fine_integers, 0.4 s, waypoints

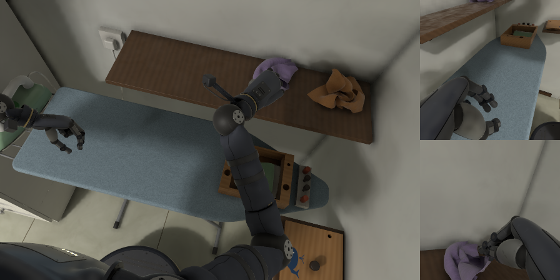R 667 -329 1222, 70 -13 -71, 52 -59 62, 0, tips 17 52 123, 27 49 125, 6 45 123, -10 43 56, -22 42 51. L 424 201 1009, -35 -36 -86, -71 70 0, 17, tips 15 -31 124, 24 -63 126, 6 -63 125, -10 -40 66, -21 -39 60. Base. Camera 120 -253 1833, 47 5 -88, 22 -97 7
66656,-32901,122195,23088,10884,8599,0,1737,5207,12319,2686,4926,12542,601,4546,12314,-1037,4283,5577,-2192,4180,5071,42405,20144,100907,10178,-24384,2787,1712,1489,-3080,12427,2367,-6289,12561,643,-6294,12549,-1014,-4041,6585,-2122,-3889,5957,0,0,0

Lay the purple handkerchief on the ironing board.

66127,-27650,125927,21379,17176,6574,0,1804,7140,11392,1972,3786,12020,478,3935,11915,-1058,4312,5566,-2148,4179,5059,42404,20146,100901,10177,-24384,2787,1726,1504,-3071,12458,2369,-6283,12562,640,-6288,12551,-1021,-4048,6577,-2088,-3881,5965,-3,0,-3
